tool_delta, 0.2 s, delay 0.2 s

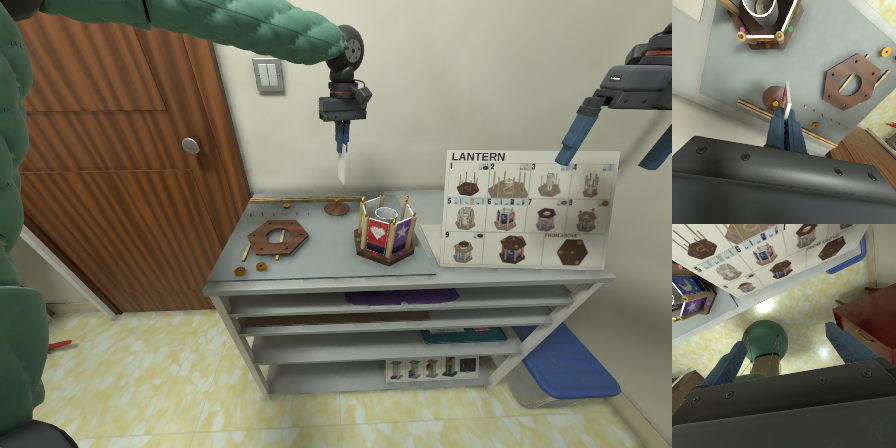R 431 126 349, 0 100 0, 99 0 -16, 110. L 16 190 617, -1 100 0, -95 -1 -30, 3. Base. Camera 446, 0 59 81, 100 0 0

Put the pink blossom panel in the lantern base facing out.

R499500500 L573414492501501445497 B500500500
